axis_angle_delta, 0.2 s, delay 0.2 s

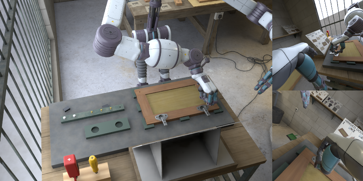R 675 60 81, 25 0 -97, 95 17 25, 0, tips 24 45 133, 27 69 135, 9 55 88. L 712 319 189, -4 -42 -91, -55 76 -33, 119, tips 21 14 152, 30 -130 154, 6 -130 154. Base. Camera 1407 -522 1078, -67 18 -72, 26 96 0

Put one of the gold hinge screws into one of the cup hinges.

right position: 0.1 0.2 -1.0; rotation: -0.10 -0.99 0.08 0.7; gripper: 0.0; thumb: 0.0 0.1 0.0; index: 0.0 -0.1 -0.1; middle: 0.0 0.0 0.0
left position: 0.0 -0.1 0.2; rotation: 0.00 -0.99 0.14 0.1; index: 0.0 0.0 0.0
base: 0.0 0.0 0.0
